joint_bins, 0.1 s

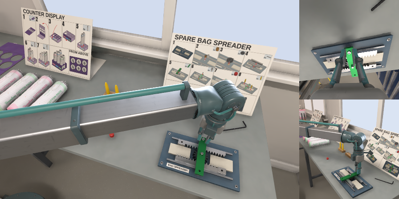R joints 60 90 253 253 0 -90 130, 533 -836 56, 0 0 -100, -17 -99 0, 17. Torso joints 591. Base. Camera 178 -721 617, 64 18 -75, 29 -96 2

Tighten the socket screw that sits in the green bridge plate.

128 128 128 128 128 128 121 45 128 128 128 128
